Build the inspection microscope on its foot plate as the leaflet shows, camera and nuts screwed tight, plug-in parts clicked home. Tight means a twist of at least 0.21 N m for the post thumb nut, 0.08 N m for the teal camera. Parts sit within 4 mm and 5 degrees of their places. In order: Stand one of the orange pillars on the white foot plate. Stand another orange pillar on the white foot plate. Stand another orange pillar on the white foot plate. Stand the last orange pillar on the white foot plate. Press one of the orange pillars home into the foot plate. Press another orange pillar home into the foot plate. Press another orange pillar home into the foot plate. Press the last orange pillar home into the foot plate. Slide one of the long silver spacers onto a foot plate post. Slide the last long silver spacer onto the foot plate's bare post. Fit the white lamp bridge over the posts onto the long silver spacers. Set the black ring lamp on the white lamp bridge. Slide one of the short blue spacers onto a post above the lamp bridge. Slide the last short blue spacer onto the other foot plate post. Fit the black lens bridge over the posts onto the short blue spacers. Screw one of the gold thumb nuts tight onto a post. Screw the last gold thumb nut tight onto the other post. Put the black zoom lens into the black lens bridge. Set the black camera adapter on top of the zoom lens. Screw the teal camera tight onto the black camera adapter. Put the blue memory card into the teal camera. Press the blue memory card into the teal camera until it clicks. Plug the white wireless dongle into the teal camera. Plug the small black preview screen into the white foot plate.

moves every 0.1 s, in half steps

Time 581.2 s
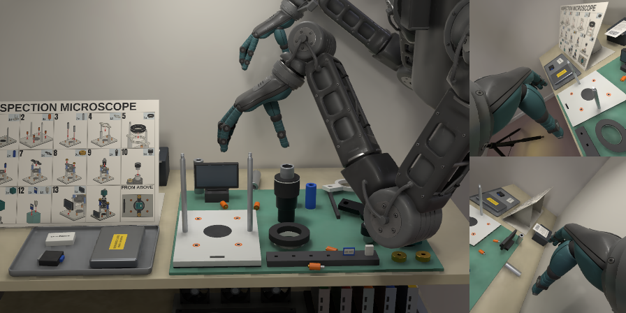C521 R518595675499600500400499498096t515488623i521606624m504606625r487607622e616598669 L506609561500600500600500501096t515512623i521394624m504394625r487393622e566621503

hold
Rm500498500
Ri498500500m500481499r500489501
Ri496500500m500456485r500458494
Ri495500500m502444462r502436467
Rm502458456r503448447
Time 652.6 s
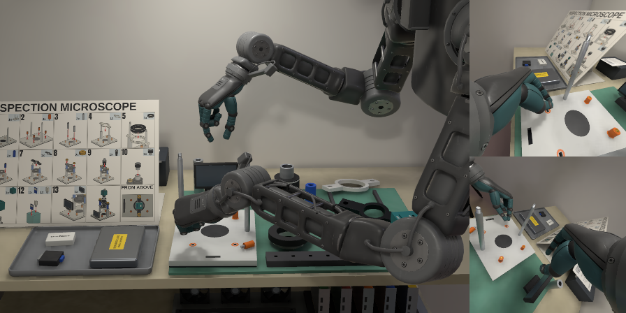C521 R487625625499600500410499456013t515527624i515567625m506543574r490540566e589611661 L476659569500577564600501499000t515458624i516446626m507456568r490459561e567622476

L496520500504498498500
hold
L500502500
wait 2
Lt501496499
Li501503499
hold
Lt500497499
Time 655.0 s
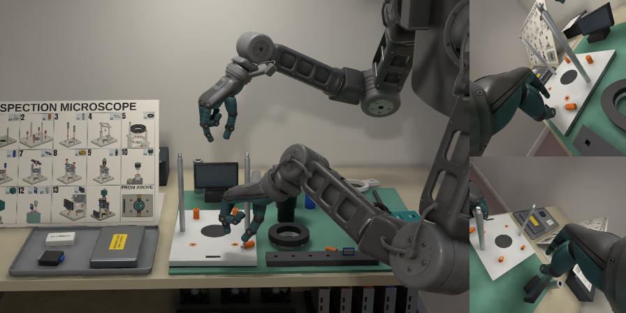C521 R487625625500600499410499456013t515527624i515567625m506543574r490540566e589611661 L499659561476597500584521450014t515473624i515432626m506456574r490460566e569621466

L534498515468518519500
L534500519468518519500
L534500523468518517500
L533500525468518517500e485500526
L533500525468518517500e485500526
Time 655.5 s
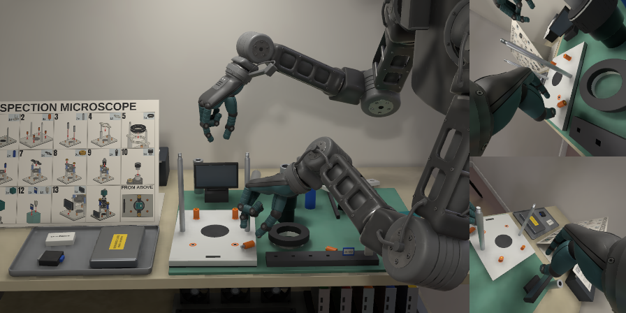C521 R487625625499600500410499456013t515527624i515567625m506543574r490540566e589611661 L507658566459589479571517432014t515473624i515432626m506456574r490460566e567621470

L533502525466518517500e487502528
L534500525468518517500e491502532
L533500525468516517500e491502532
L532502523468516517500
L528504521468518517500
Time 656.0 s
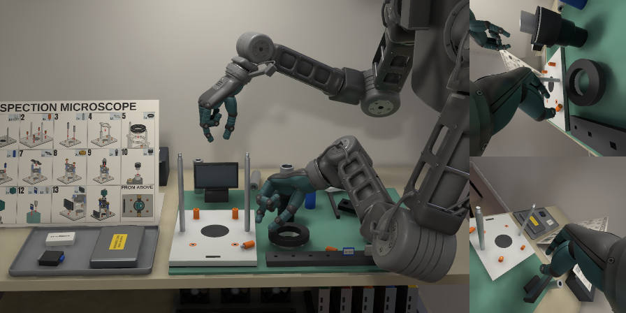C521 R487625625500600500410499456013t515527624i515567625m506543574r490540566e589611661 L515658572442573463557505418014t515473624i515432626m506456574r490460566e565622478

L520508516472516515500
L502516504482510510500
L486524492492504504500
L484518488
L490510494
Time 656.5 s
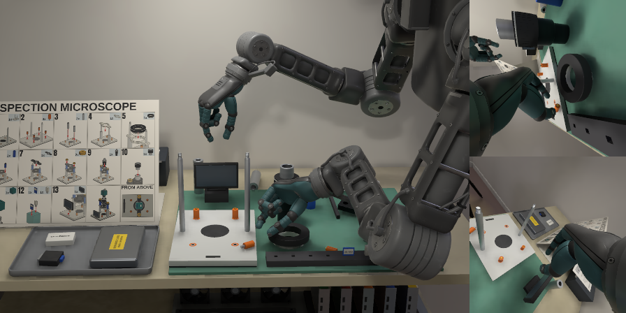C521 R487625625499600499410499456013t515527624i515567625m506543574r490540566e589611661 L514661571435564460552499415014t515473624i515432626m506456574r490460566e563621480

hold
hold
hold
hold
L490508494
L480518488500502500500
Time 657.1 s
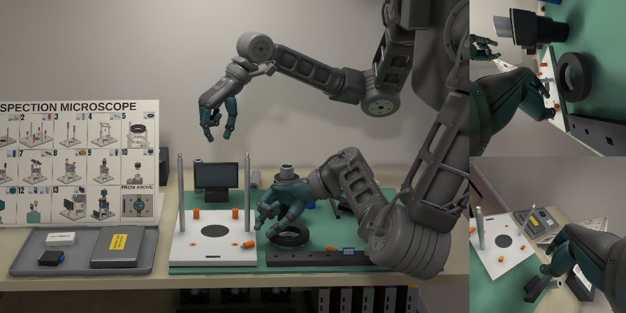C521 R487625625500600500410499456013t515527624i515567625m506543574r490540566e589611661 L512663571435565460552499415014t515473624i515432626m506456574r490460566e563621480

L472524485
L474524485
L478520486
L482518488
hold
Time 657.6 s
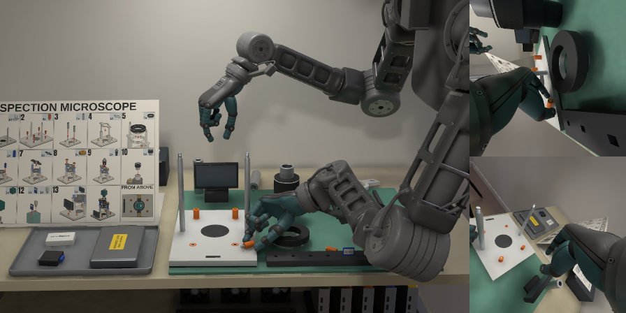C521 R487625625499600499410499456013t515527624i515567625m506543574r490540566e589611661 L506668567435564460551499414014t515473624i515432626m506456574r490460566e562620477

L496504498
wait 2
Lt500497500i500505500
hold
Lt500497500
Lt500497501i501506500
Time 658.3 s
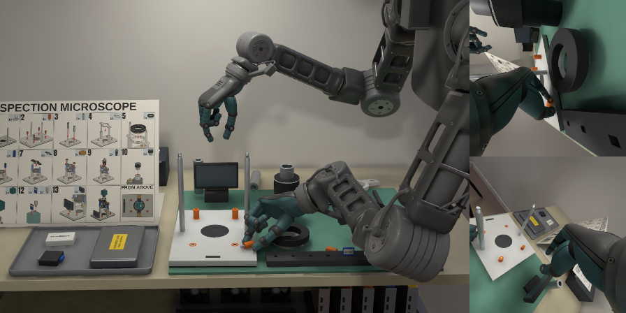C521 R487625625499600500410499456013t515527624i515567625m506543574r490540566e589611661 L506668567435565460551499414009t515470624i515436626m506457574r490460566e562620477

Li501506500
Lt500497500i501507499
Lt500495500i501508500
Lt500494500i501507500
Lt500499500i501503499
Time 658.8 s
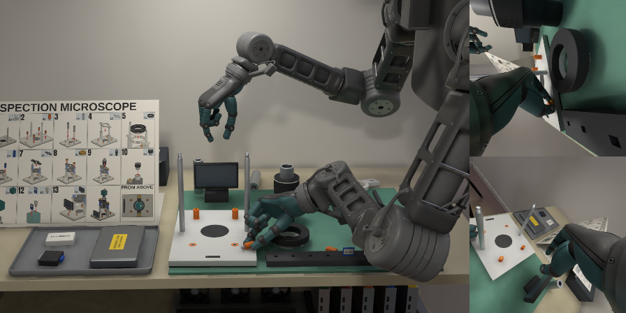C521 R487625625499600500410499456013t515527624i515567625m506543574r490540566e589611661 L506668567435564460551499414003t515467625i515442627m506457574r490460566e562620477

Lt501494498i502508497m500500499
Lt501490496i502513495m500500497r500500497
Lt502486495i503515494
Lm500500497r500500497
Li503516494m500500497r500500497
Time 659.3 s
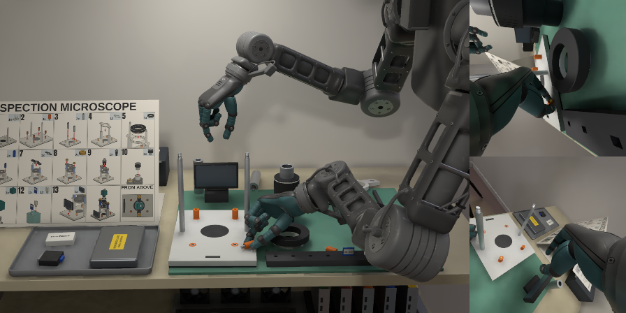C521 R487625625499600500410499456013t515527624i515567625m506543574r490540566e589611661 L506668567435564460551499414001t515466624i517442626m506456571r490460563e562620477

Lt501487496m500500497
Lm500500497r500500497
hold
Lm500500497r500499497
hold
L502492500
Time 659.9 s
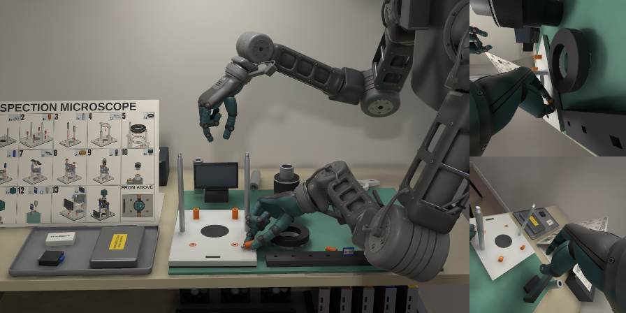C521 R487625625499600500410499456013t515527624i515567625m506543574r490540566e589611661 L506668567435564460551499414001t515466624i516442626m506456566r490459558e562620477

L502474498502498498500t502487496m500500497r500499498e492494494
L494464498508496496500t502489497i502513496
L484472498518490492500t502492498i501509497m500499498r500499499
L478486500526486485500t501494499i500508498m500499500
L476492500530484483500m500500501r500500501
